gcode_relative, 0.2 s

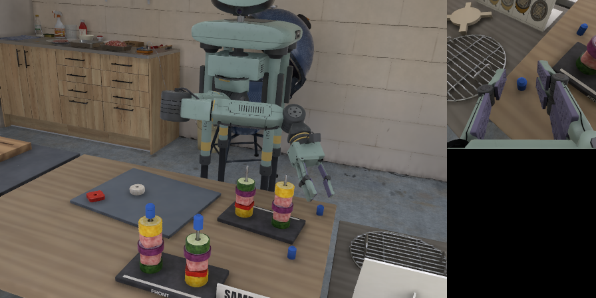R 684 399 62, 67 47 -57, 57 -82 0, 45. Base. Camera 1672 429 526, -89 -28 -35, -31 95 5

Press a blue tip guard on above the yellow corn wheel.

G91 G1 X3.6 Y2.1 Z-14.1 A-0.1 B0.3 C0.2 S41.9
